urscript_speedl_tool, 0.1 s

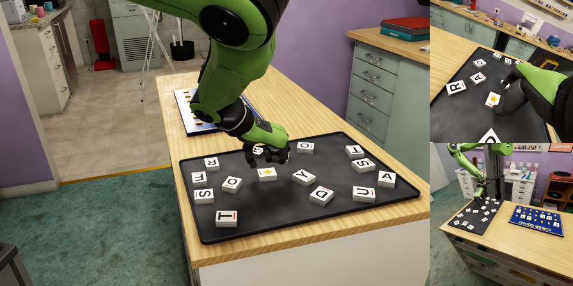R 89 411 653, 3 97 24, 100 -4 6, 30, tips 15 16 124, 16 78 125, 6 44 74, -10 40 66. Base. Camera 1344, -3 48 88, 100 7 0

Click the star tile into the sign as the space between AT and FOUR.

speedl(in_tool([0.007, -0.003, 0.051, 0.15, 0.11, -0.09]), a=5)
rq_move(176)
set_thumb([0.000, 0.000, 0.000])
set_index([0.000, 0.000, 0.000])
set_middle([0.000, 0.000, 0.000])
set_ring([0.000, 0.000, 0.000])
set_base([0.000, 0.000, 0.00])
